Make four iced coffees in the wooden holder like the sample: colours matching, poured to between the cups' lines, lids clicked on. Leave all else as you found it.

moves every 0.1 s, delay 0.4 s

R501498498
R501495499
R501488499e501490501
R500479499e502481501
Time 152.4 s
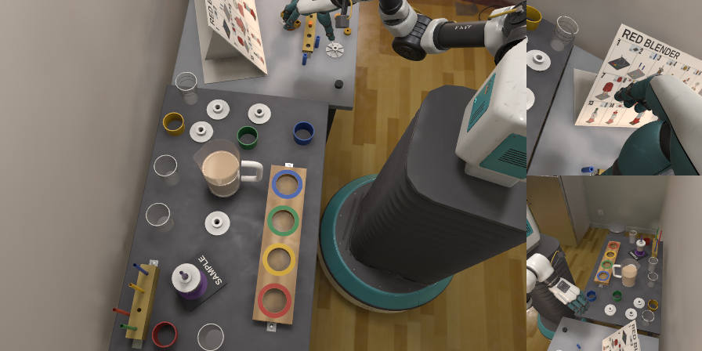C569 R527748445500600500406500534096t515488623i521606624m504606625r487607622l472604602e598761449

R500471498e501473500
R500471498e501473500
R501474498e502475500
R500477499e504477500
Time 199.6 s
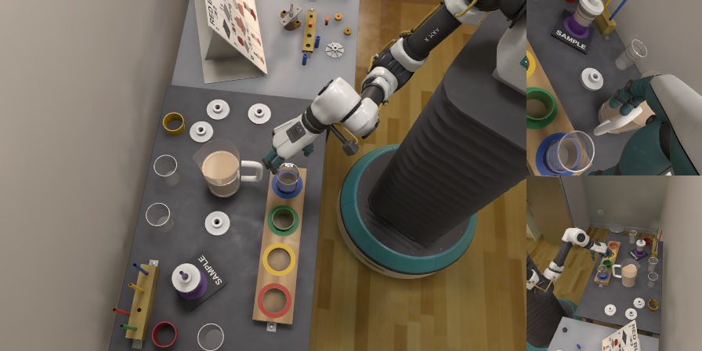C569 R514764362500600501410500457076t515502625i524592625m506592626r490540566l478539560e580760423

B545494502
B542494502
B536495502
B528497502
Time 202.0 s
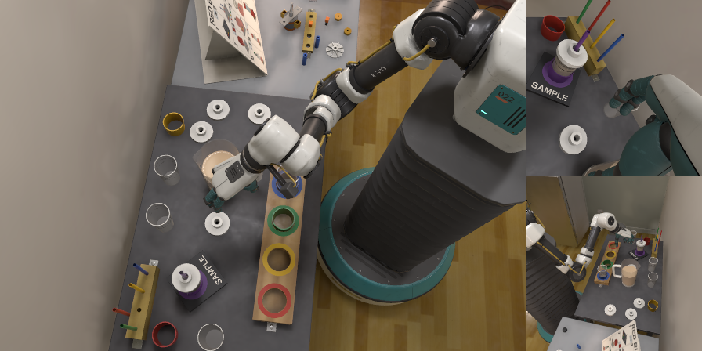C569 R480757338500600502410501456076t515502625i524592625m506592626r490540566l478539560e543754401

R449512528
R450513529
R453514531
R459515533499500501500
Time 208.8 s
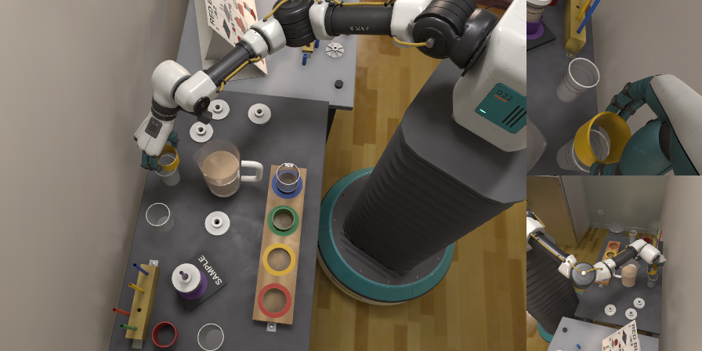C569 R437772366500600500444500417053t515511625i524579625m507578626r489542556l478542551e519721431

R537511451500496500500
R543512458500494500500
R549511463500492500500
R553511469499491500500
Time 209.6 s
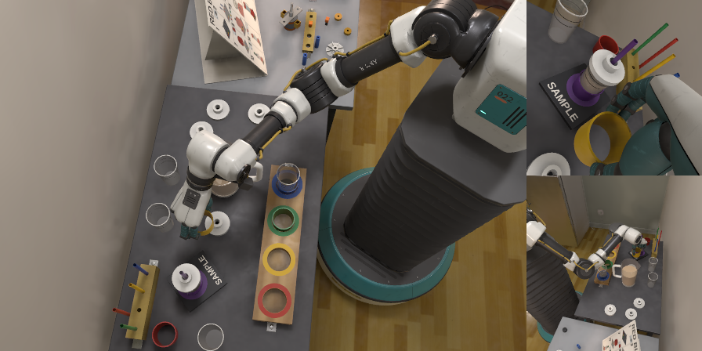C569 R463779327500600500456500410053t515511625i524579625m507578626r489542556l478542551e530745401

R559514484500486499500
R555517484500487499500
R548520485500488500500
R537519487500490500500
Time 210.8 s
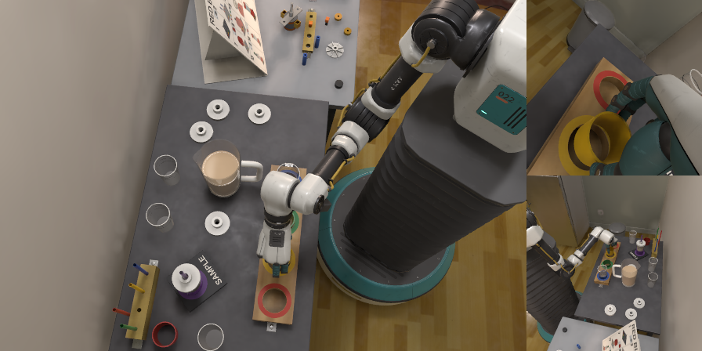C569 R509795311500600500492500400053t515511625i524579625m507578626r489542556l478542551e563763391

R501499500
hold
hold
R500502499
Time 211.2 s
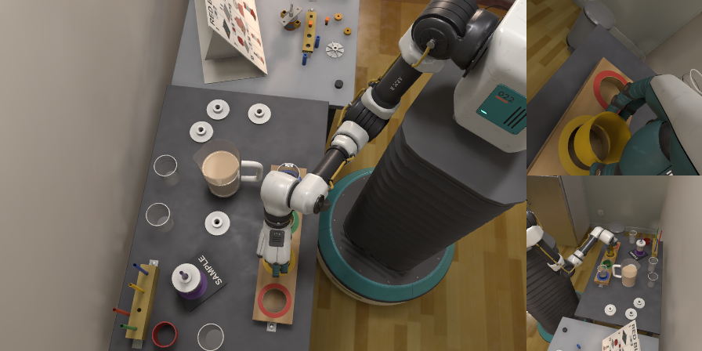C569 R509795311500600500492500400053t515511625i524579625m507578626r489542556l478542551e563763391

R500505499501500500500
R499510499501500501500
R499514499
R500517499
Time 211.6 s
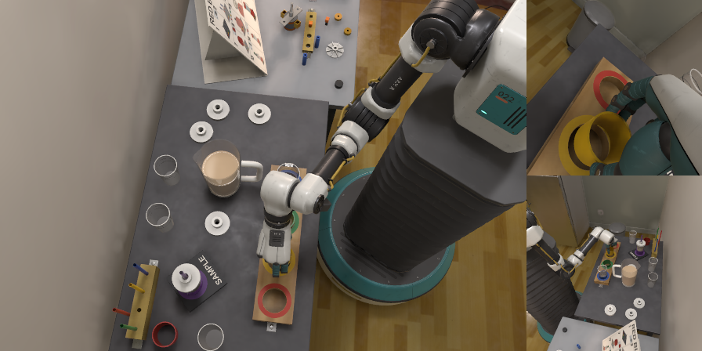C569 R509795311500600500492500400053t515511625i524579625m507578626r489542556l478542551e563763391

R501516500
R501512500
R501508500t500509499i499496500m500495499
Rt500503500i500499500m500498500
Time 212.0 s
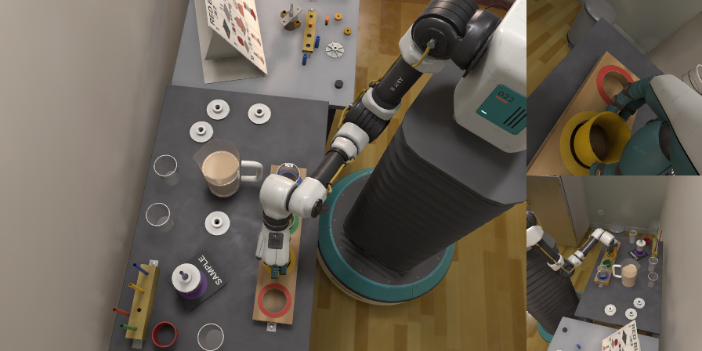C569 R508800311499600501492501400053t515511625i524579625m507578626r489542556l478542551e563763390

Rt500499500i500501500m500501500
Rt500497500i500503500m500504500
Rt500495500i500505500m500506500
Rt500494500i500508500m500509500r500500503l500499502
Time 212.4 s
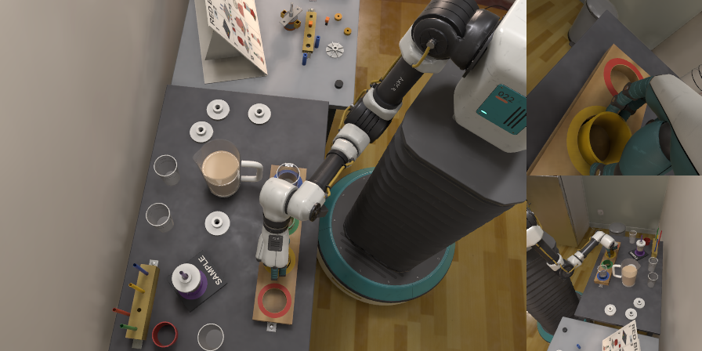C569 R508805311499600500492500400053t515510624i524579625m507578625r489542556l478542551e564763390

Rt500498500m500506500r500499504l501497503
Rr501498507l501498505
Rt500502500r500500504l501499503
Rr500500504
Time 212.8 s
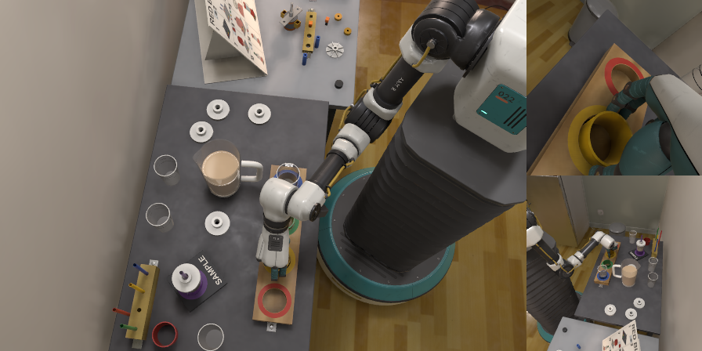C569 R508805311499600501492500400062t515506624i524582625m507583626r489542556l478542551e564763390

Rr500500502l500500502
Rr500500502
Rr500500502
Rl501500502
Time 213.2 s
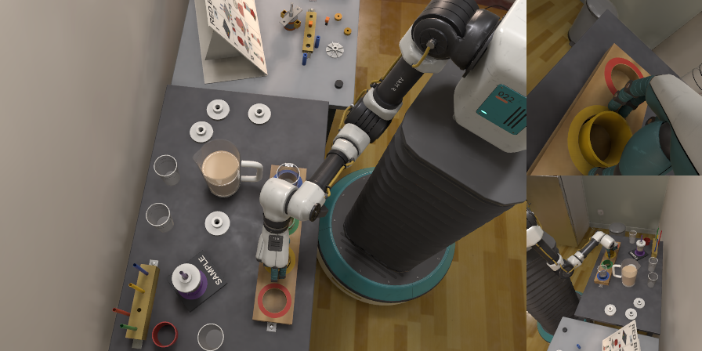C569 R508805311499600501492500400068t515505624i524588625m507588626r490541562l478539556e564763390

R501496500t500495500i499505500m500505500r500499501
R501490500r500499501
R501481500t500496500
R501472499i500501500
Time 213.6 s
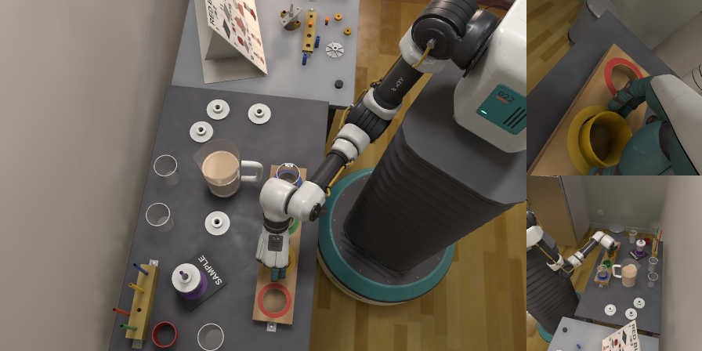C569 R508805311499600500492500400067t515506624i524588625m507588626r490541565l478539558e564763390

R498465501500501500500
R492463504500503500500
R481464511501505500500
R468466517500505500500
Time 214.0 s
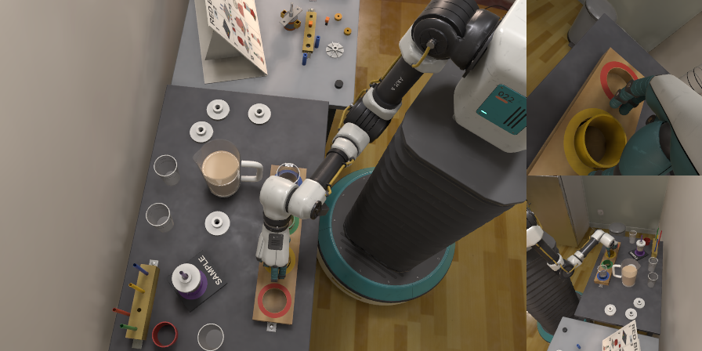C569 R508801311499600500492500400076t515502625i523592625m507592626r490540566l479539559e564763391

R458470523500504500500
R452475526500503500500
R450479526500504500500
R449481526500504500500
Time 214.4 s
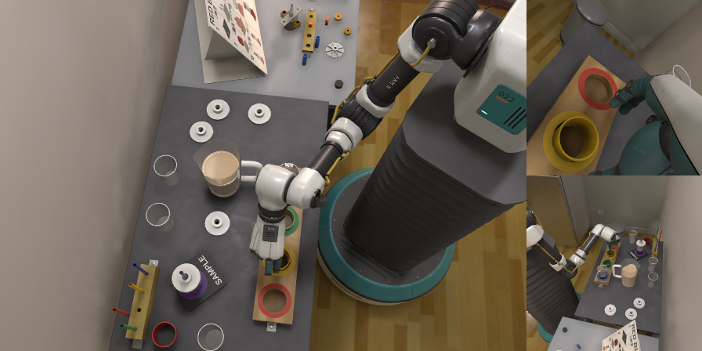C569 R503787314499600501487501401076t515501624i524592625m507593626r490540566l479539559e559762392

R448483525500505500500
R446485525500505500500
R446487525500506500500
R446489525500507500500
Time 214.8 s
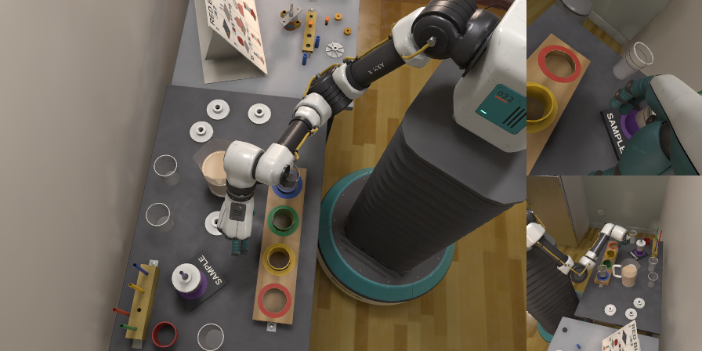C569 R484778324499600501482501402076t515501624i524592625m507593626r490540566l479539559e540753403

R449491528500509501500
R453494534500510501500
R459495543500512501500
R465496550500513500500
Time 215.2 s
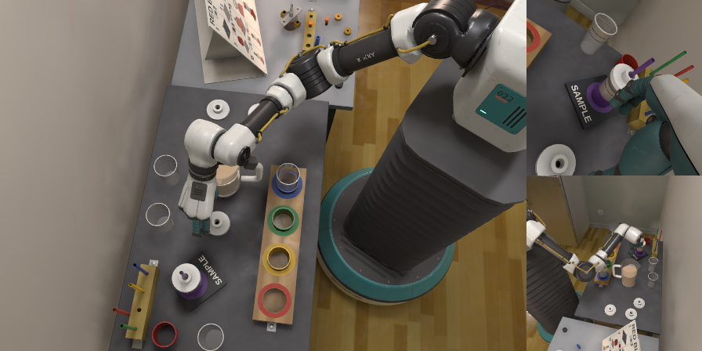C569 R463773333500600501476501403076t515501624i524592625m507593626r490540566l479539559e527741409

R472499552500514500500
R478504550500513500500
R484511542500512501500
R488519532500509501500
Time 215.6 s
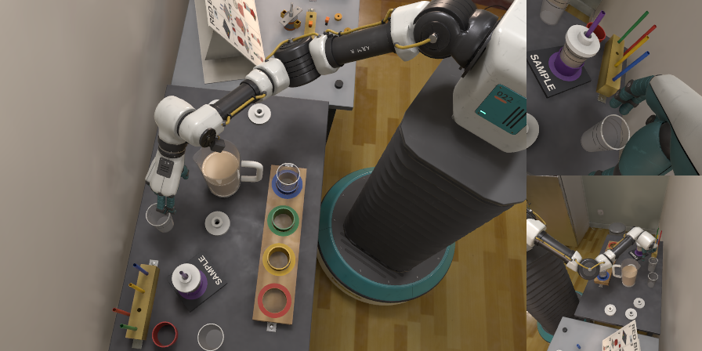C569 R444772347500600501462501407076t515501624i524592625m507593626r490540566l479539559e520733412

R493523521500506501500
R496521511500503500500
R499514504
R500506501500501500500
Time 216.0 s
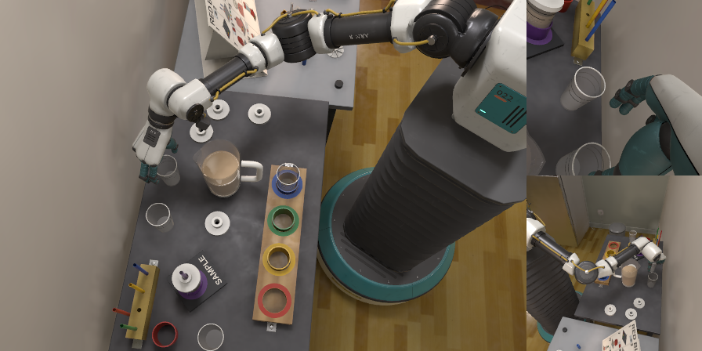C569 R436774364500600500448500414076t515501624i524592625m507593626r490540566l479539559e518725423

hold
hold
hold
hold
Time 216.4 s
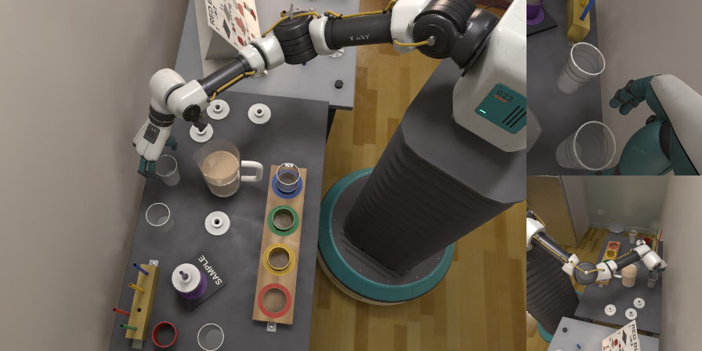C569 R433783370500600500444500417076t515501624i524592625m507593626r490540566l479539559e519727423

R502502500
R502506500
R502512500
R501516500t500505500i500494500m500494500
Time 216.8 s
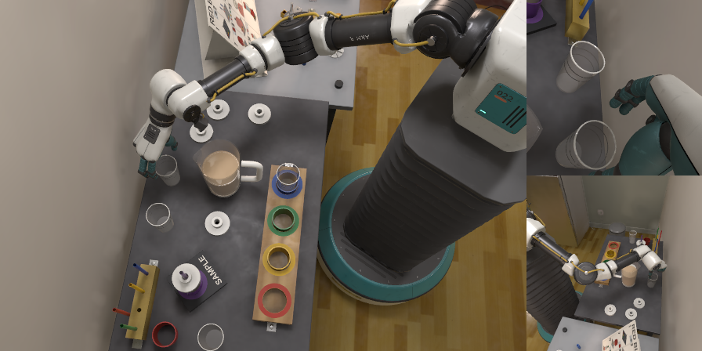C569 R433783370500600500443500418076t515501624i524592625m507593626r490540566l479539559e519727423

R502519500t500511500i500488500m500488500
R502517499t500511500
R502512499t500504500i500499500m499499499
R501508500t500502500i500498500m500497500
